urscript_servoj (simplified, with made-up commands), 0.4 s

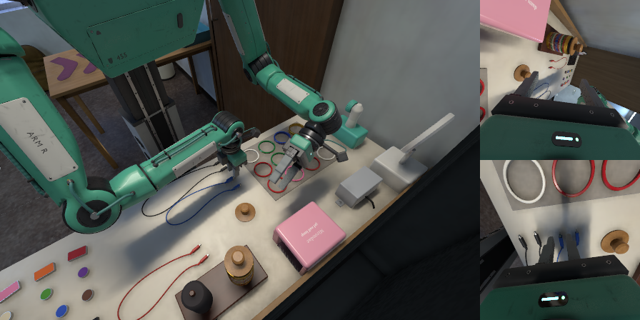R joints 24 9 -87 99 24 -91 5, 265 75 848, 0 -1 -100, 99 -14 1, 24. L joints 3 19 -18 102 77 -75 17, 461 69 987, 1 -88 -47, 0 -47 88, 86. Torso joints 872. Base. Camera 634 -213 1479, -47 42 -78, 70 71 -5
right: servoj([0.4254, 0.1615, -1.5197, 1.7240, 0.4257, -1.5880, 0.0887])
right: rq_move(199)
left: servoj([0.0499, 0.3350, -0.3124, 1.7751, 1.3454, -1.3101, 0.3034])
left: rq_move(56)
set_torso([0.872])
set_base([0.000, 0.000, 0.0000])

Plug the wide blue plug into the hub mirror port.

right: servoj([0.4037, 0.1704, -1.5332, 1.6522, 0.4023, -1.5058, 0.0694])
set_base([0.000, 0.000, 0.0002])
